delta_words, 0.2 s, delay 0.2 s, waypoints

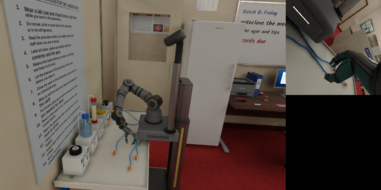R -54 749 1087, -2 98 -20, 95 -4 -30, 30, tips 13 18 105, 20 61 105, 6 61 105. Base. Camera 813, 2 34 94, 100 -5 0

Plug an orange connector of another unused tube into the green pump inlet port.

R right 18 down 10 near 32 tipnear 1 ccw 13 close 1t500500500i500500500m500500500 B500500500
